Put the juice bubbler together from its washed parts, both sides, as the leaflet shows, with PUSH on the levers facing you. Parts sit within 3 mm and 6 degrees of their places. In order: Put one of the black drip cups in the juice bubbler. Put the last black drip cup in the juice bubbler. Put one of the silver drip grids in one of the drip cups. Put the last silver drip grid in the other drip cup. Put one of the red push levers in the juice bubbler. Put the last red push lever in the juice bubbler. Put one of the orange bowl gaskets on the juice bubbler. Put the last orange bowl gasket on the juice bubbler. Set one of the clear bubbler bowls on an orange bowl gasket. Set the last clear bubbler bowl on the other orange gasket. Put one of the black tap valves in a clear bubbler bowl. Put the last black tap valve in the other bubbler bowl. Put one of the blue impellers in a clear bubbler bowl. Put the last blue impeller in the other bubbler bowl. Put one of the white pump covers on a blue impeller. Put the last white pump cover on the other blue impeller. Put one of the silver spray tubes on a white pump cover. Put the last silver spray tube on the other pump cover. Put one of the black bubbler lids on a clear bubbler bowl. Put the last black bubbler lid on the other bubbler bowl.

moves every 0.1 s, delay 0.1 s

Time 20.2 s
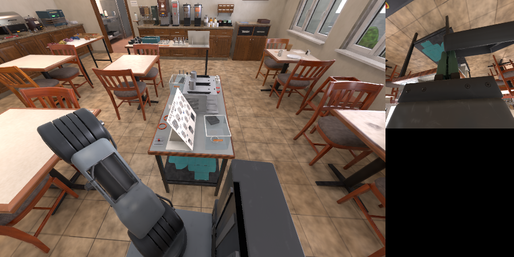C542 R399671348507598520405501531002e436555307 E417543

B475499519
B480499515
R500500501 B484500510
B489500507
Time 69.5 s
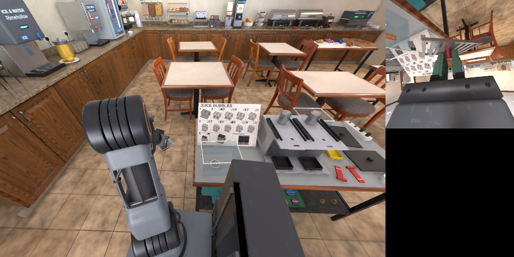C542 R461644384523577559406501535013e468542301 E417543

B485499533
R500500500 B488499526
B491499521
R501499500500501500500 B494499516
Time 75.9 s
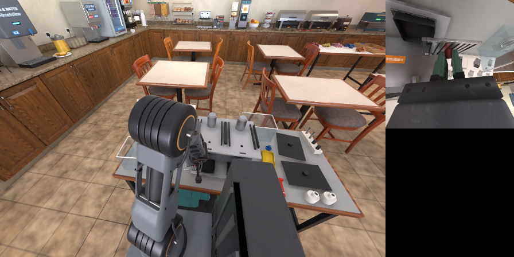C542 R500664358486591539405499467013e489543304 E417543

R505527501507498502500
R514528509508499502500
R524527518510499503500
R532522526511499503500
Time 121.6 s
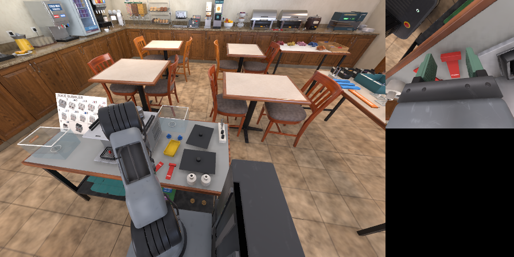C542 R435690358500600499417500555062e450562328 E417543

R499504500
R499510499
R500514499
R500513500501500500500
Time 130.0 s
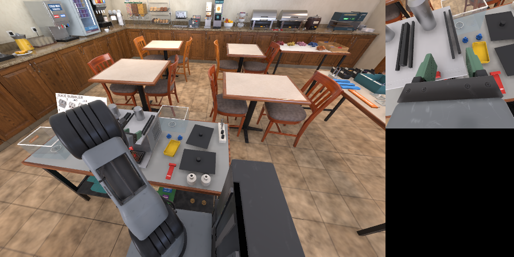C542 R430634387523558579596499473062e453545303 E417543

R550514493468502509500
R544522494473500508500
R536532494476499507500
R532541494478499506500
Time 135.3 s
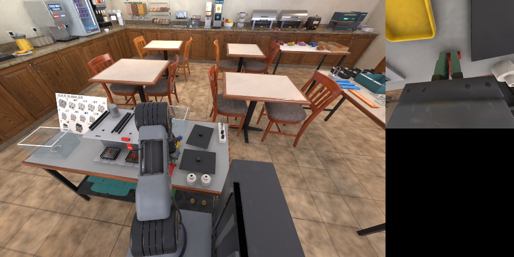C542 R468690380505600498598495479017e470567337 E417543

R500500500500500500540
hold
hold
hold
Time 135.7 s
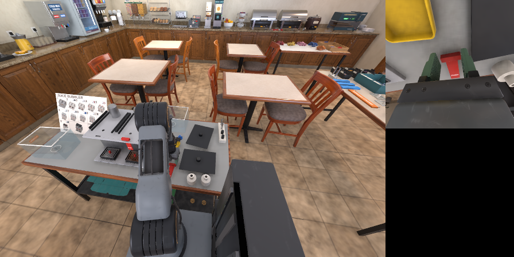C542 R468690380505600498598495479053e470567338 E417543

hold
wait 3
R499500500
hold
hold
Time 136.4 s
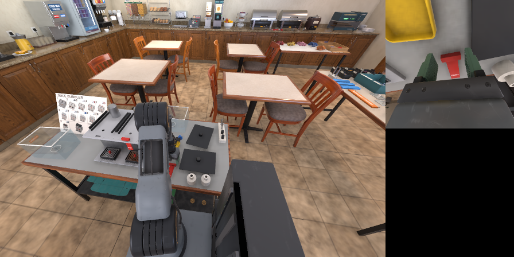C542 R468690380505600498598495479057e470567338 E417543

hold
R500506499
R501512499
R501514500
R500511500
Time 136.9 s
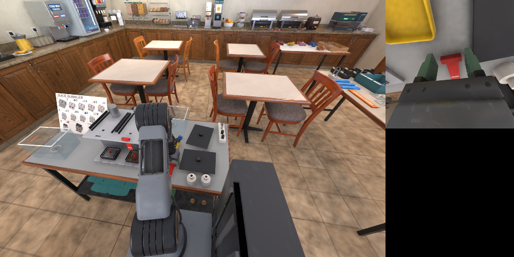C542 R468694379505600498598494479057e470570340 E417543

hold
R500501500
hold
R500500500500500500460
R500500500500500500460
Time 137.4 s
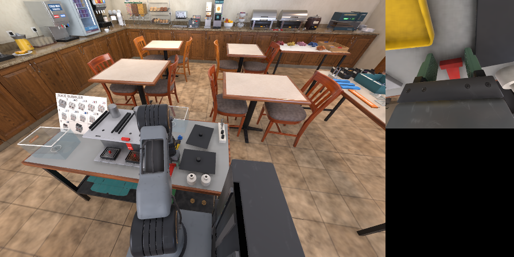C542 R468696379505600498598495479057e470571340 E417543

R500500500500500500460
hold
R500500500500500500460
R500500500500500500460
R500500500500500500490
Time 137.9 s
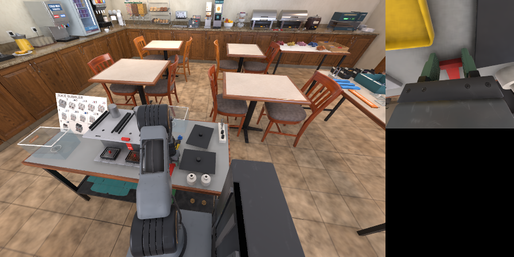C542 R468696379505600498598495479045e470571340 E417543

R500500500500500500490
R500496500500500500490
R500489500
R500485500
R500486500
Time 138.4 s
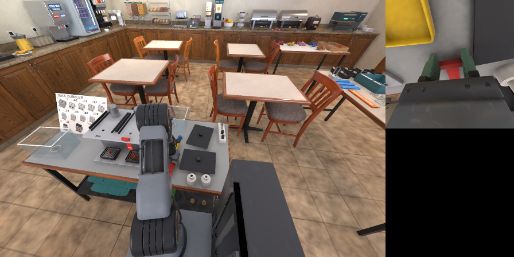C542 R468692379505600498598495479045e470568338 E417543

R500491500
R500496499
hold
hold
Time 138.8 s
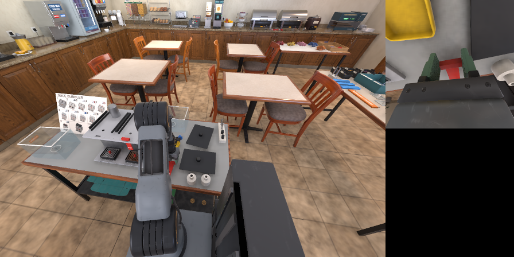C542 R468689379505600498598495479045e470566337 E417543

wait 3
R498486500501500500500
R495470500502500499500
R487457500506500498500
R478450499509501498500
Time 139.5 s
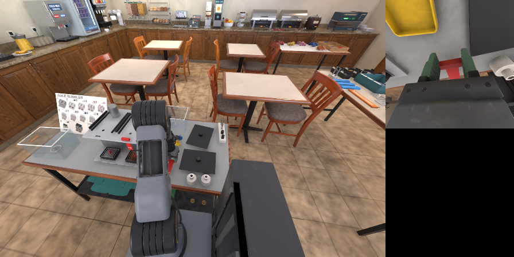C542 R467681379506600501597494479045e469559330 E417543

R472447499512501498500
R469448499514501497500
R467450500514501497500
R465450500515500497500
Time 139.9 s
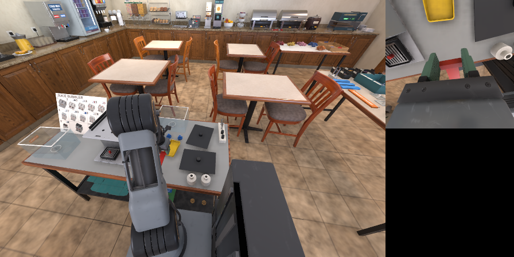C542 R454658379511597520597494476045e464546311 E417543

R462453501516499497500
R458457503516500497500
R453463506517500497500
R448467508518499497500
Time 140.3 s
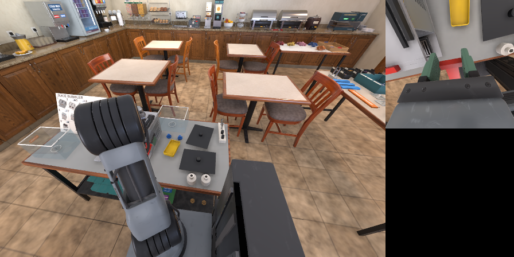C542 R437638380515589543597495475045e461542299 E417543

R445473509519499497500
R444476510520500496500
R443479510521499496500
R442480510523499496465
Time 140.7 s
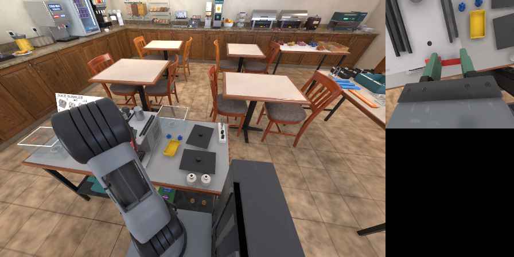C542 R410625385520569570597497476035e451545300 E417543

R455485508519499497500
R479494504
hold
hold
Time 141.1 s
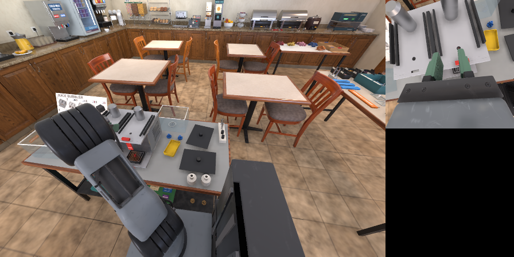C542 R398621387521555581597498476024e444548302 E417543

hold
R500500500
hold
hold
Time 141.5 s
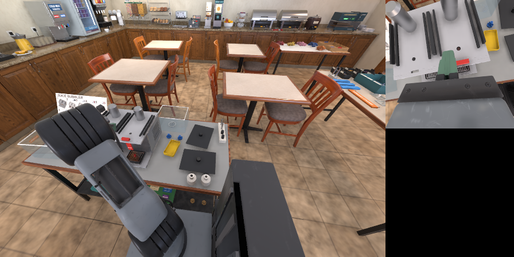C542 R399621387521556580597498476000e444548302 E417543

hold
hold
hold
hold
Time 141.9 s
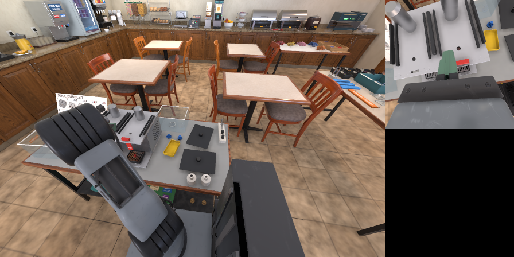C542 R399621387521556580597498476000e444548302 E417543

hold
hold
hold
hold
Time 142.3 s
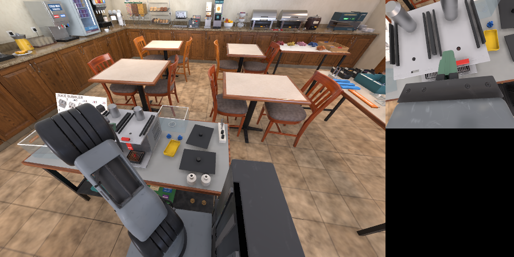C542 R399621387521556580597498476000e444548302 E417543

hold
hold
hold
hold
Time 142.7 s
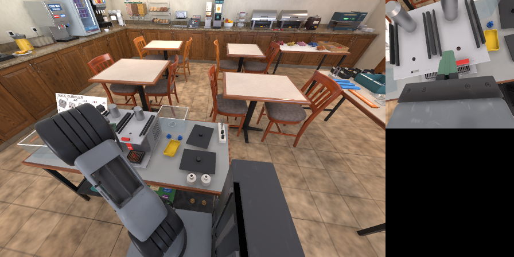C542 R399622387521556580597498476000e444548302 E417543

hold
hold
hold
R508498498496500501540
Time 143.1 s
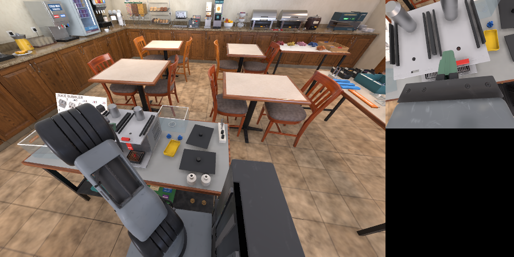C542 R399621387521556580597498476000e444548302 E417543

R519499495490500503540
R535508490481500505540
R548519486474501506540
R555525483471501507540
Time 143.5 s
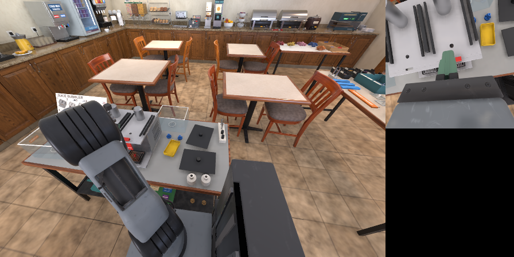C542 R413625383517576563597498476000e454543299 E417543

R558526480472501508540
R558527479473500507540
R556528479474499506540
R553528479476499506540
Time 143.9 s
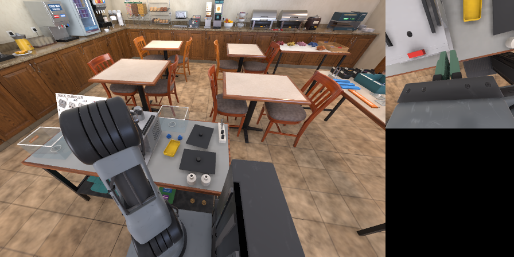C542 R437637374508596527597499476019e464541298 E417543

R549527480478498505540
R539522484482498504534
R528516489487498503500
R515508494
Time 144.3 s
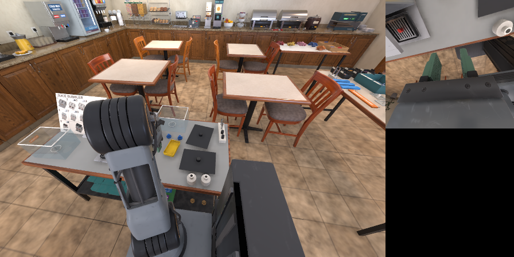C542 R453646367500600503598500478051e469542303 E417543

R505503497
hold
hold
R491496495502502499500
